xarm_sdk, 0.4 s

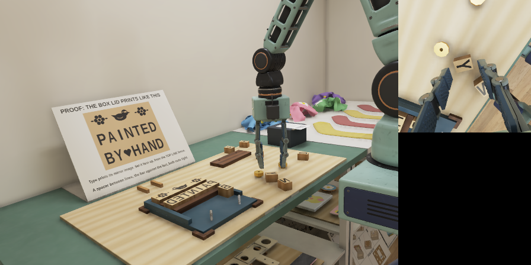R 377 -44 74, 0 0 -100, -74 -67 0, 48. Base. Camera -134 728 379, 70 -68 -22, -71 -70 -8
arm.set_servo_cartesian([376.6, -44.0, 73.7, -179.7, 0.0, -48.1])
arm.set_gripper_position(296)
base.move(0.0, 0.0, 0.0)

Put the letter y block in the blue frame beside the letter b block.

arm.set_servo_cartesian([379.6, -45.0, 57.7, -180.0, 0.0, -48.5])
base.move(-0.2, 0.1, 0.0)
